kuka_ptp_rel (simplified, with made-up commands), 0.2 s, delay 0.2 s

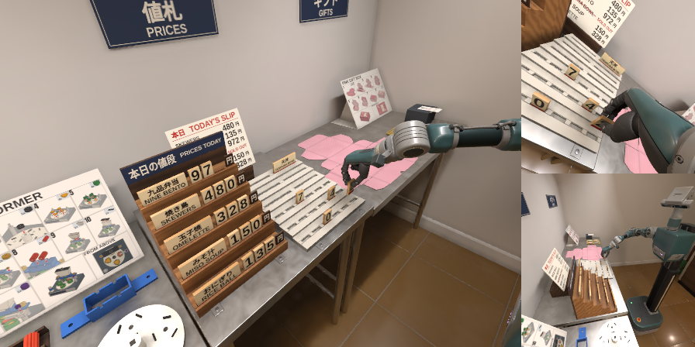R joints 8 75 -23 125 36 -55 51, 478 -292 61, 13 0 -99, 99 0 13, 3, tips 15 38 124, 24 56 125, 6 57 125, -9 40 60, -21 39 54. Torso joints 688. Base. Camera 152 292 519, 68 -49 -54, -63 -77 -9

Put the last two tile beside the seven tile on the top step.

PTP_REL {A1 9.70, A2 -8.40, A3 -3.86, A4 -0.10, A5 -2.07, A6 -9.60, A7 -1.07}
GRIP(0.0)
SET_little({little_x -0.4, little_y 1.0, little_z -1.6})
